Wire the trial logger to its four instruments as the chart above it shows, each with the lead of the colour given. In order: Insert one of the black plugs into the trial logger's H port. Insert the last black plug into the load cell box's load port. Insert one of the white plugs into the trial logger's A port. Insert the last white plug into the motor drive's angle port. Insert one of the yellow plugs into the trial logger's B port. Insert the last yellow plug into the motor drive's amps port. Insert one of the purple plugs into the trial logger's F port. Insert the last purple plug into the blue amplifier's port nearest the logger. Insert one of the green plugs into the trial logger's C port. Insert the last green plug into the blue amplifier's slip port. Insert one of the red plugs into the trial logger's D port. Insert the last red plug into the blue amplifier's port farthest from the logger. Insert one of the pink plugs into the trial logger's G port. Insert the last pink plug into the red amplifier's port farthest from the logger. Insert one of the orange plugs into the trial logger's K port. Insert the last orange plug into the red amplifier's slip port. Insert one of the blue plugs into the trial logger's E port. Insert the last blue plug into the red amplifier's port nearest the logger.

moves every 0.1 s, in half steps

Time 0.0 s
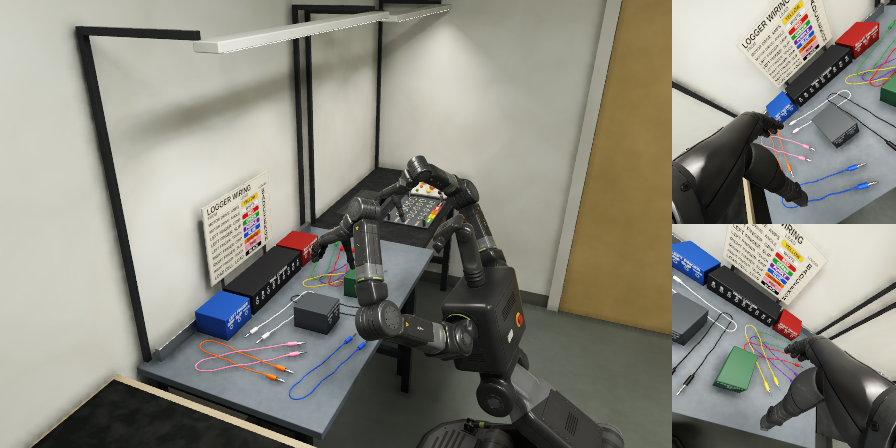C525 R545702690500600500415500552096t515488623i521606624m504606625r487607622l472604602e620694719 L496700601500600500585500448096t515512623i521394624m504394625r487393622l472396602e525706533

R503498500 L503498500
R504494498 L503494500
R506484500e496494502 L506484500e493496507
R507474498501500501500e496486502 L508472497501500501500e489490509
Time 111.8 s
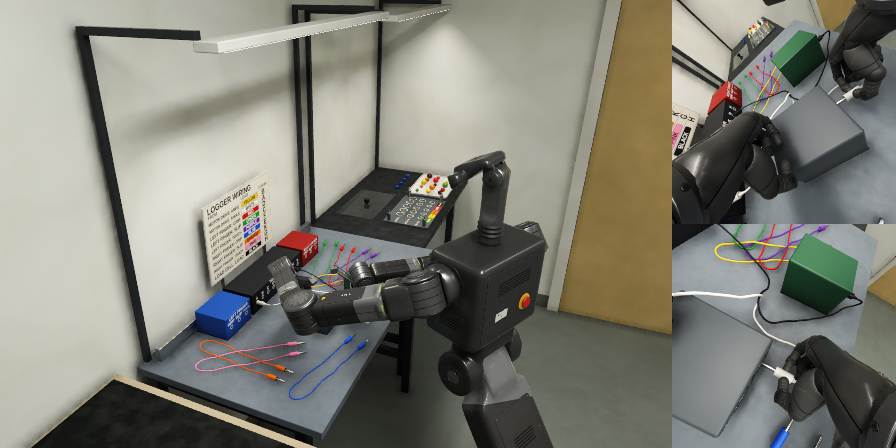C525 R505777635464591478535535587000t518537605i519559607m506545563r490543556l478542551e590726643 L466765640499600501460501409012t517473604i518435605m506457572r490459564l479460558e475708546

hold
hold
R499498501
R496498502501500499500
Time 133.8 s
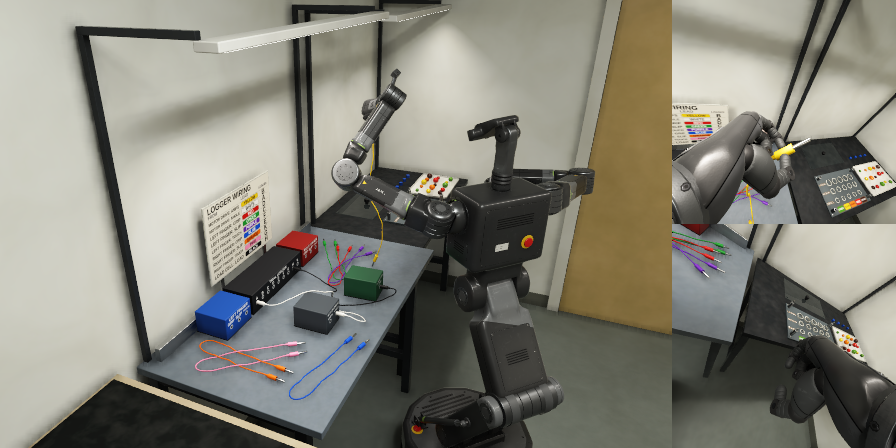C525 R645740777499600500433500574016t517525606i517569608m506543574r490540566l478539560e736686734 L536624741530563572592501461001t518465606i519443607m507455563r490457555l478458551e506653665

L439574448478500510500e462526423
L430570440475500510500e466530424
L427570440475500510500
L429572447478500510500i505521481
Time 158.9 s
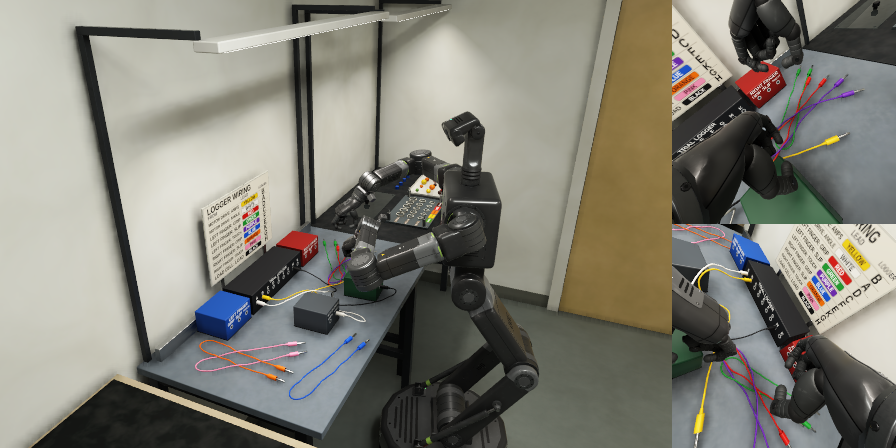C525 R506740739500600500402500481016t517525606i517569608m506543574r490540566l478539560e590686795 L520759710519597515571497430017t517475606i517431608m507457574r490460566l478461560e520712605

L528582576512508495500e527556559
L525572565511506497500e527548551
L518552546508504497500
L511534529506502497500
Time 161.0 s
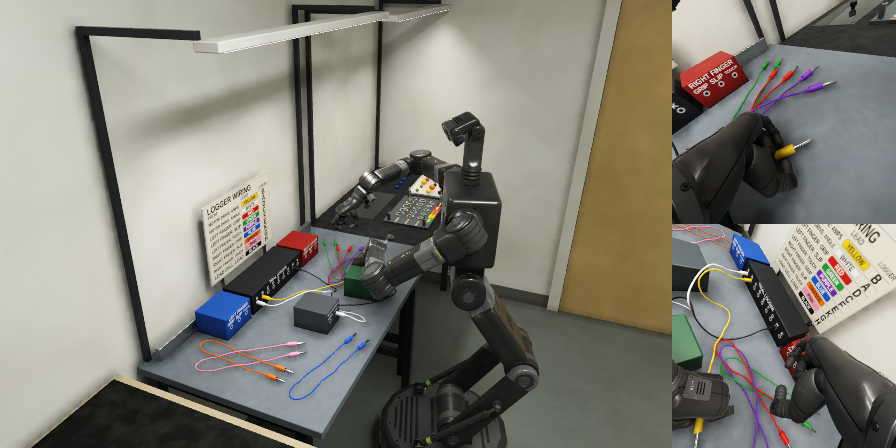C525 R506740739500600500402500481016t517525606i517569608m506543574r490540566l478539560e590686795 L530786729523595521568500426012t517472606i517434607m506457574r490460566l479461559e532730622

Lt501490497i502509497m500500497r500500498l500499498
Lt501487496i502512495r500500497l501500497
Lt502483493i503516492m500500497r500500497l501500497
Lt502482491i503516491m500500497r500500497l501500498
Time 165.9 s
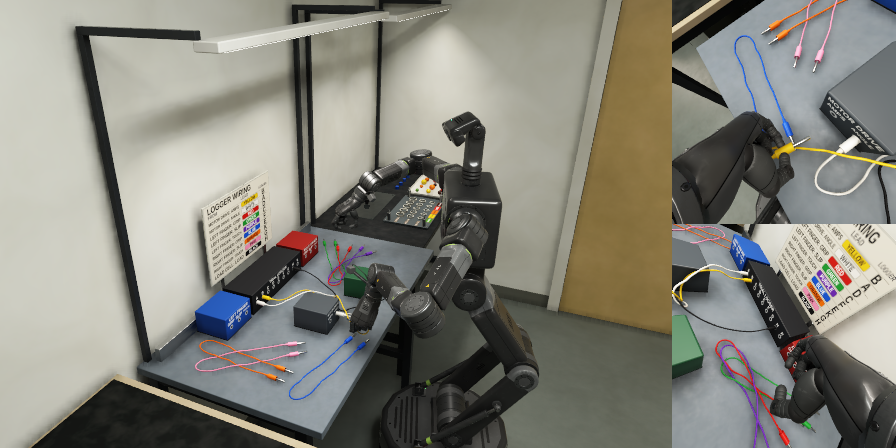C525 R506740739500600500402500481016t517525606i517569608m506543574r490540566l478539560e590686795 L515772619498588548550459577000t518463605i518441607m506455563r490457556l478458551e553709542

L476522508492466512500i505521484e472534537
L475520510495480506500
R497500492500498500500 L476516508
R492502479500494500500 L483510507499498501500
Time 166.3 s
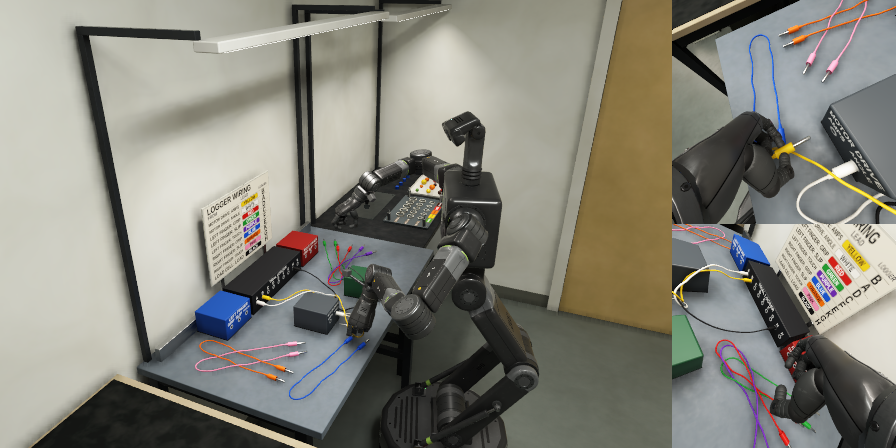C525 R506740738500600500402500480016t517525606i517569608m506543574r490540566l478539560e589686795 L510777621486589543538465586000t518463605i518441607m506455563r490457556l478458551e549714549

R485506457500486500500 L490504505
R475508432500478500500
R464514408500472500500
R456516390500466500500
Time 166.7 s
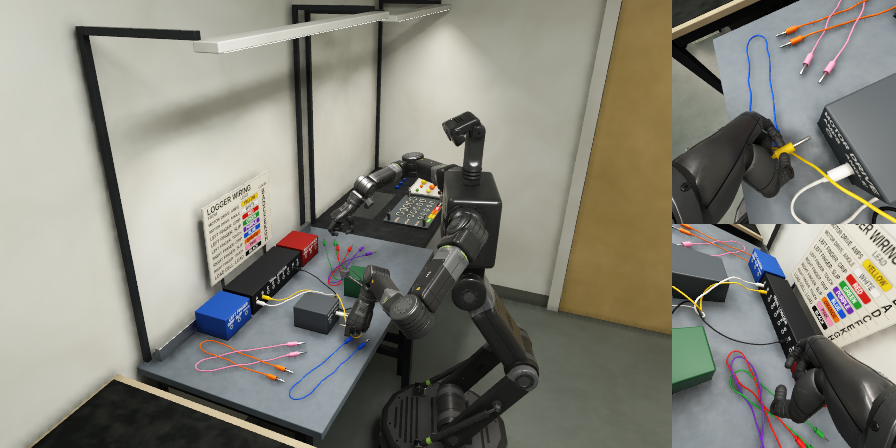C525 R501742726500600500406500467016t517525606i517569608m506543574r490540566l478539560e579689791 L508777621485589542538466586000t518463605i518441607m506455563r490457556l478458551e548715549

R453518379500462500500e401514443
R451518375500462500500e400512432 Lt501482489
R452518376500462503500e407514424
R452518376499462501500e412516415
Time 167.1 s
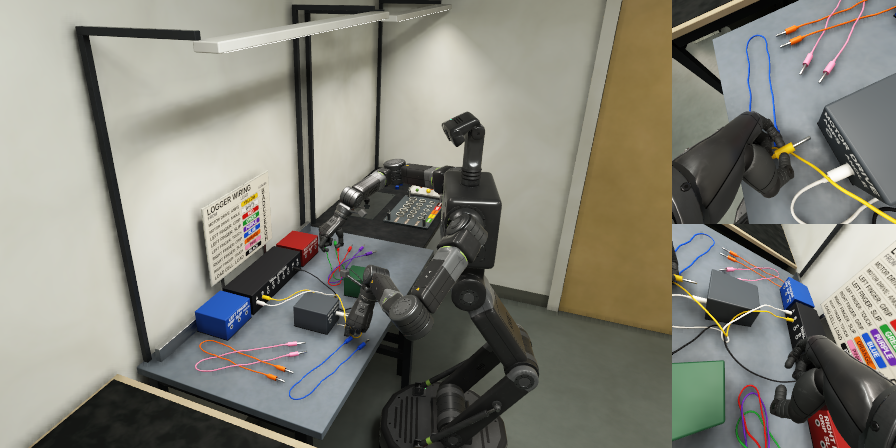C525 R492746704501600500416501446016t517525606i517569608m506543574r490540566l478539560e558692777 L508778621485589543538466586000t518463605i518441607m506455563r490457556l478458551e548715549

R454520378499462501500e419516408
R453518379499462501500
R454518378500462503500
R454520378500462503500
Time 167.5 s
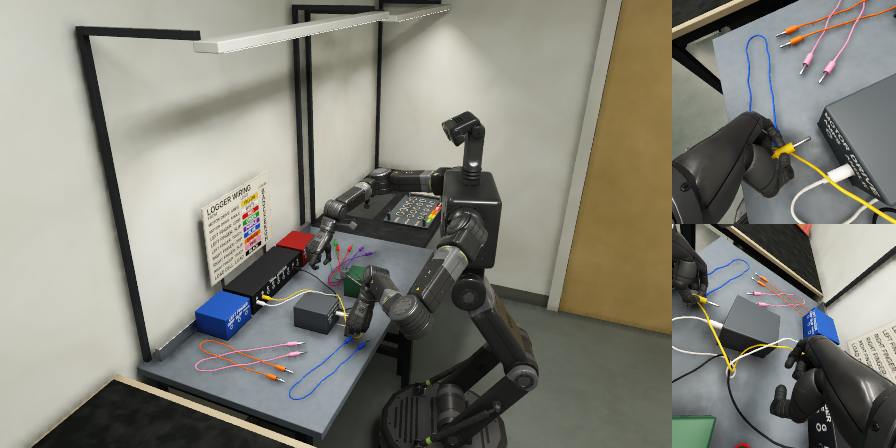C525 R482750679501600500434500425016t517525606i517569608m506543574r490540566l478539560e543695757 L508778621485589543538466586000t518463605i518441607m506455563r490457556l478458551e548715549

R457522386499464501500
R462526401499468501500
R472530426499476501500
R482534451499484501500
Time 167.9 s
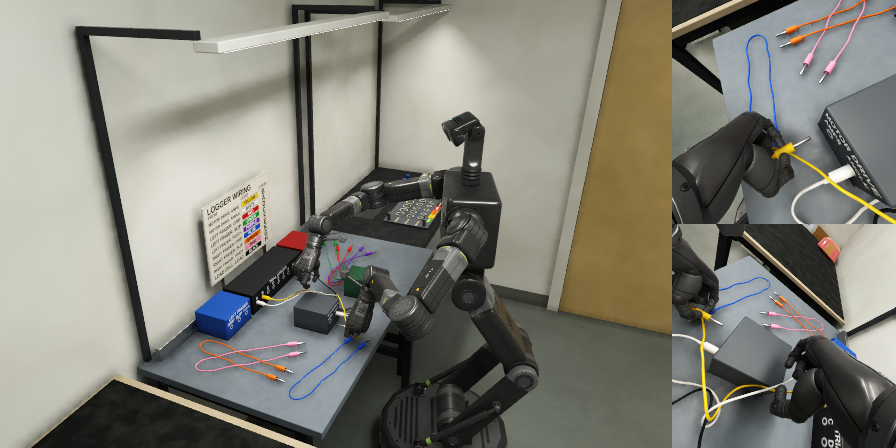C525 R474755656501600500454500411016t517525606i517569608m506543574r490540566l478539560e535700733 L508778621485589543538466586000t518463605i518441607m506455563r490457556l478458551e548715549

R490532475499492501500
R497524492
R499516501
hold
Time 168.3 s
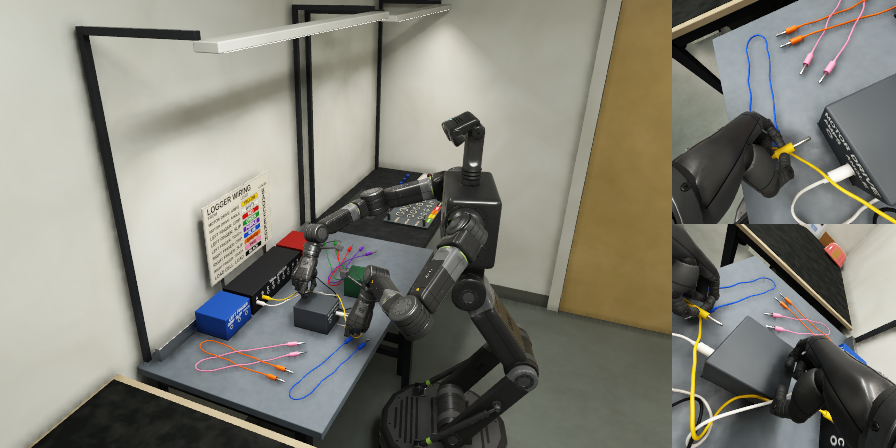C525 R472762651500600500459500409016t517525606i517569608m506543574r490540566l478539560e535704727 L508778621485589543538466586000t518463605i518441607m506455563r490457556l478458551e548715550

Li505521483
hold
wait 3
R503496503 L504498501
hold
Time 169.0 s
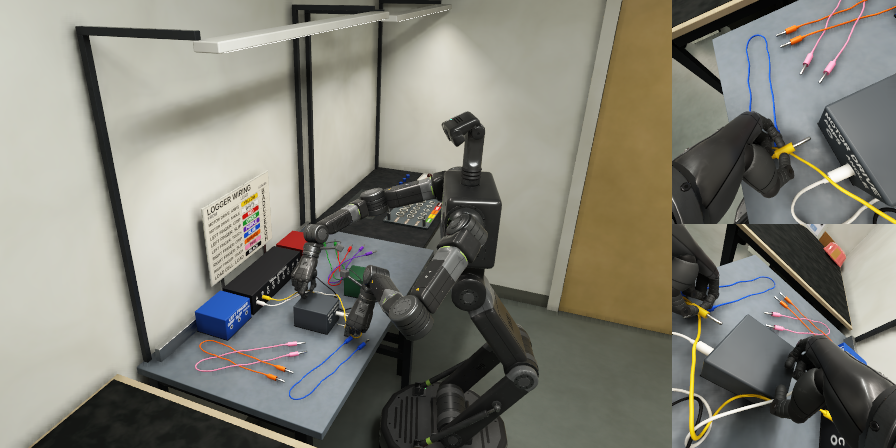C525 R471762651500600500459500409016t517525606i517569608m506543574r490540566l478539560e535704727 L508778621485589543538465586000t518463605i518441607m506455563r490457556l478458551e548715549

R503496503
hold
hold
R503504503500498500500
R504516501501498501500
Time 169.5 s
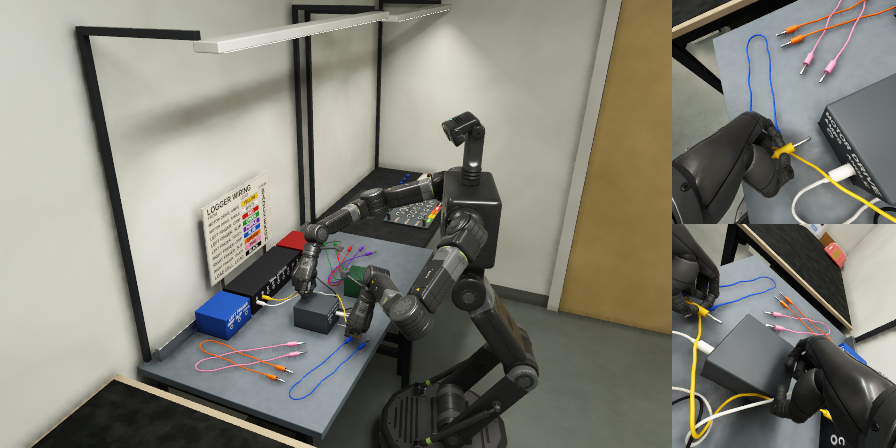C525 R472763651500600500459500409016t517525606i517569608m506543574r490540566l478539560e535704727 L509778621485589543538465586000t518463605i518441607m506455563r490457556l478458551e548715549

R506524500
R503524500
R504522501
R504524501
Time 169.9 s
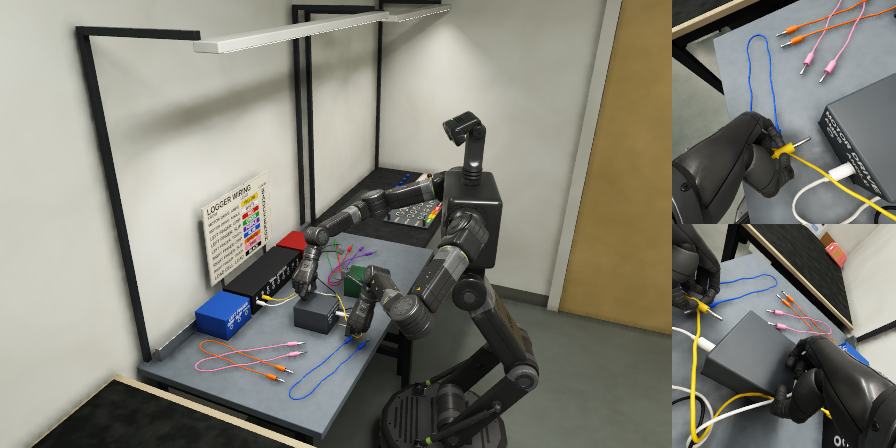C525 R472765651499600500459500409016t517525605i518568606m506543574r490540566l478539560e535706726 L509777621485589543538466586000t518463605i518441607m506455563r490457556l478458551e548715549

R504522501t500500501i499501502
Rt500500502
Rt500501501i499500501
Rt500503500i500497500m500500498r500500498l500500498
Rt501506499i501495499m500500497r500500497l501500497 Lt500482490i505521482
Rm500500497 L497498500
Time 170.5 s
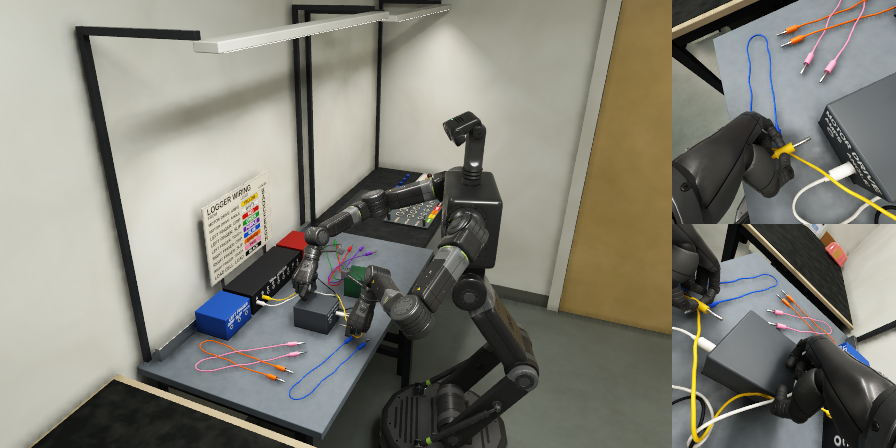C525 R472765651499600500459500409015t517525605i517568606m506544572r490540565l479539558e535706726 L509778621485589543538466586000t518463605i518441607m506455563r490457556l478458551e548715549

Rt501505500m500500497r500500497l501501497 L492498503
Ri500498501m500500497r500500497 L485498508499502499500
Rt501503501i500499501m500500497l500500498 L482498511
R503518500t501502501i500500501m500500497r500500497l500500498 L482496511500504497500
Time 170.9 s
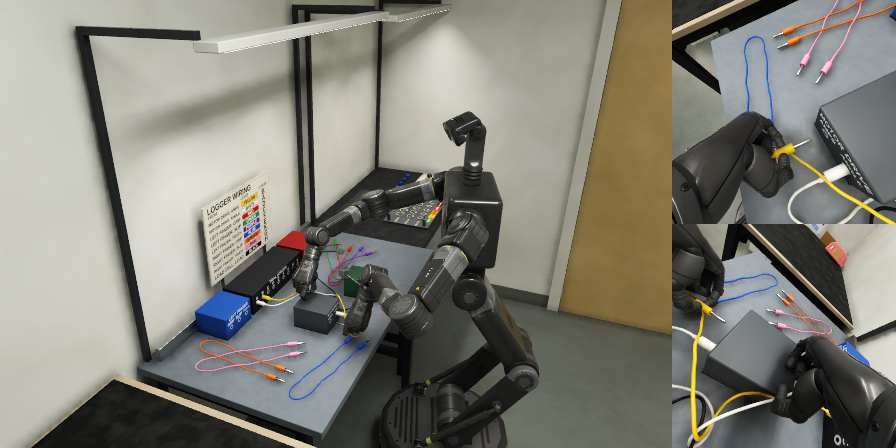C525 R472765651499600500459500409013t517526605i518566606m506544568r490540561l479540555e535706726 L507777622486590542539466586000t517463605i519441607m506455563r490457556l478458551e547715551

Ri500500501r500501498l500501498 L483496509
Rt501500501m500501500l500501500 L483498509500502500500
Rt500500501m500500502r500501501l500500502 L482498508500502500500
Ri499501502m500500503r500500502 L483498507
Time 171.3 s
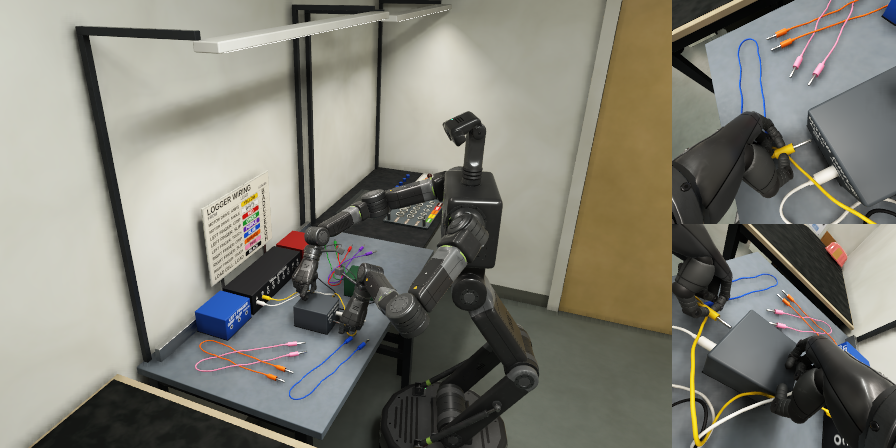C525 R472765652499600500459500409014t517527605i518567606m506544567r490541560l478540554e535706726 L504777624487590543540465585000t517463605i519441607m506455563r490457556l478458551e545716553

Rm500500503r500500503l501499502 L483498507
Rl501499502 L486500506
Rm500500502r500500502 L490500505
hold
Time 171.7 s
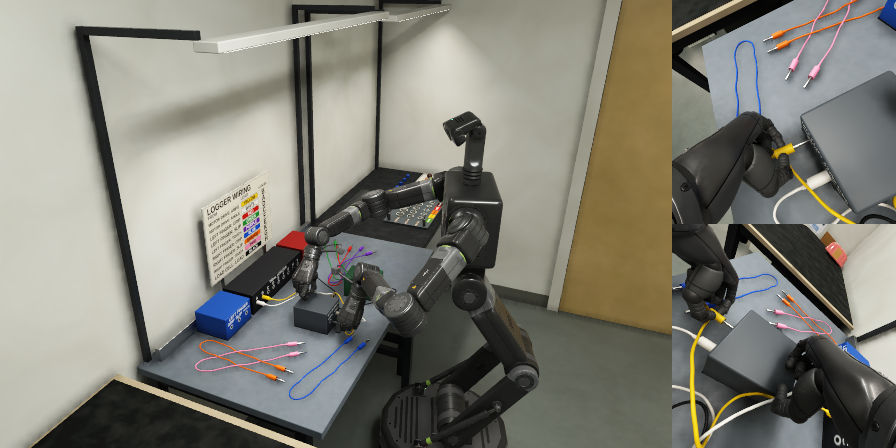C525 R472765651499600500459500409014t517527605i518567606m506544570r490541563l479539557e535706726 L502777625488590543540465585000t517463605i518441607m506455563r490457556l478458551e544716554

Rt500500501m500500502r500500501l500500501
hold
R501518499r500500501
L497498503
L494498503
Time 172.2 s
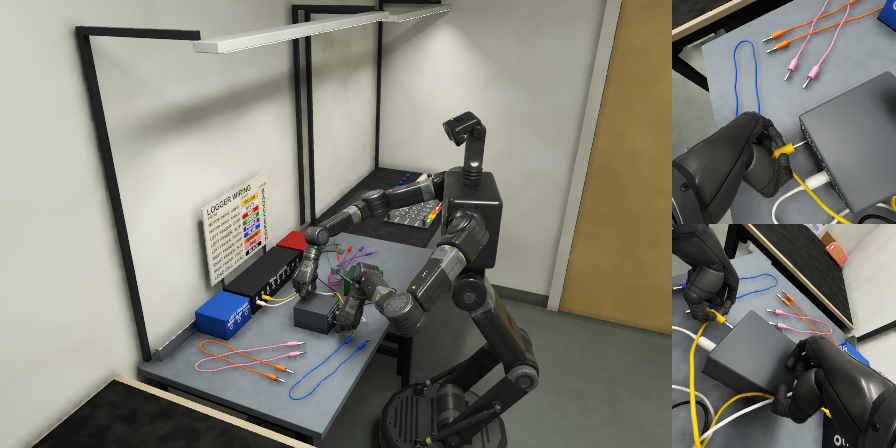C525 R472765651499600500459500409014t517526605i518566606m506544572r490541564l479539558e535706726 L501777625488590543540465585000t516463605i518441607m506455563r490457556l478458551e544716554

L488498505
L482498508
Rl500500501 L479498511t502483491
L477496511
